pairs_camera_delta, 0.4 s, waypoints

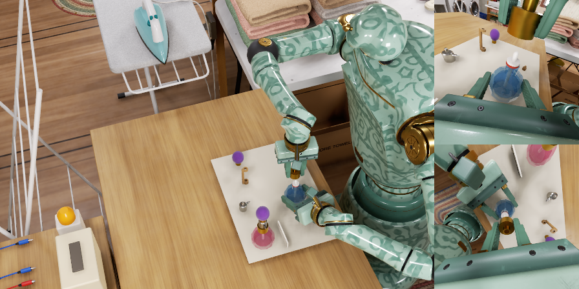R 222 78 1698, 6 66 75, -99 14 -5, 30. L 233 148 1775, -45 -33 83, 86 -42 30, 65. Camera 1479, -6 -66 -75

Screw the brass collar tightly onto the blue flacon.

R: position x=+4 y=+13 z=+11 rotation rx=-0.1 ry=+0.5 rz=+0.0 grip=-4 | L: position x=+0 y=+0 z=+0 rotation rx=+0.1 ry=+0.0 rz=+0.1 grip=-10
